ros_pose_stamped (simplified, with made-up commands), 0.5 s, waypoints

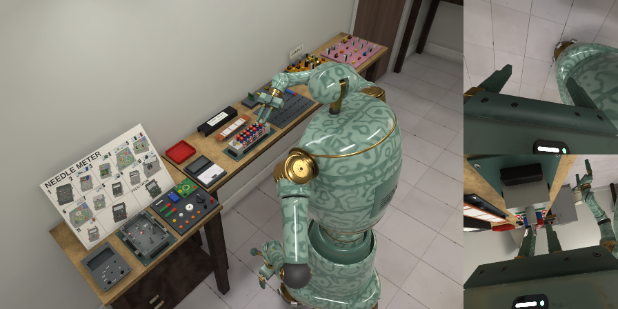R 512 -52 888, -15 85 -51, -99 -17 1, 22. L 109 341 497, 0 0 -100, 1 -100 0, 110. Base. Camera -347 895 1983, 53 -46 -71, -71 -70 -7
right_pose: {position: {x: 0.5124, y: -0.0521, z: 0.8883}, orientation: {x: -0.662, y: 0.562, z: 0.382, w: 0.318}}
right_gripper: {position: 0.0221}
left_pose: {position: {x: 0.1087, y: 0.3406, z: 0.4972}, orientation: {x: -1.000, y: -0.004, z: 0.002, w: 0.001}}
left_gripper: {position: 0.1100}
base: {forward: 0.0000, left: 0.0000, turn_left: 0.000}

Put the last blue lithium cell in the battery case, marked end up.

right_pose: {position: {x: 0.5204, y: -0.1185, z: 0.9191}, orientation: {x: -0.796, y: 0.477, z: 0.261, w: 0.265}}
left_pose: {position: {x: 0.1085, y: 0.3406, z: 0.4973}, orientation: {x: -1.000, y: -0.004, z: 0.002, w: 0.001}}
